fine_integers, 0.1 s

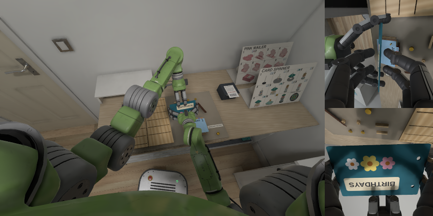R 502 -78 189, 84 11 -53, -22 97 -15, 126, tips 18 -80 142, 18 82 141, -18 82 141, -18 -81 142. L 513 -61 236, -46 -24 -85, 86 12 -50, 15, tips 18 16 146, 18 -15 146, -18 -16 146, -18 16 147. Base. Camera 101 6 852, 51 5 -86, 10 -99 0
50174,-7801,18904,-3189,21025,-267,12610,1849,-8011,14187,1842,8177,14122,-1842,8185,14119,-1842,-8112,14166,51309,-6078,23595,-18152,-21816,7318,1513,1847,1578,14649,1842,-1534,14618,-1842,-1588,14642,-1842,1625,14656,0,0,0

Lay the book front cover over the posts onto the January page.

49512,-8200,17818,-3203,21164,-251,12610,1849,-5729,14893,1842,4512,15071,-1842,4436,15056,-1842,-3997,15182,52353,-4076,26160,-18250,-22148,6742,1578,1847,1612,14651,1842,-1547,14614,-1842,-1554,14637,-1842,1612,14661,14,21,2
